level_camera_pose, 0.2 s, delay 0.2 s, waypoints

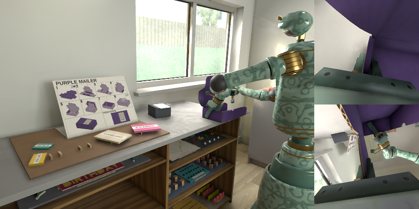R 488 295 1580, -75 5 -66, 66 2 -75, 3. L 350 415 1403, -34 88 32, 78 8 62, 18. Base. Camera 440, 0 23 97, 100 -1 0
R622574645425505434566502425003 L588604601466588532578508562018 B500500500

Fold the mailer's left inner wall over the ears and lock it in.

R622574645426505433567502426000 L590602601460586531576513563050
